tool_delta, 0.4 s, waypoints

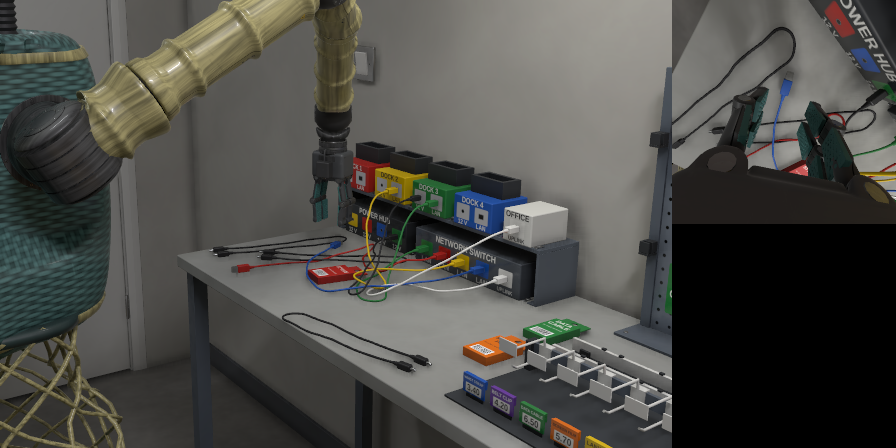R -6 529 1947, 0 100 -1, 88 0 -48, 50. Base. Camera 1413, 0 27 96, 100 0 0

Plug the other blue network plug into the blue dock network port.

R502499506500501500500 B500500501
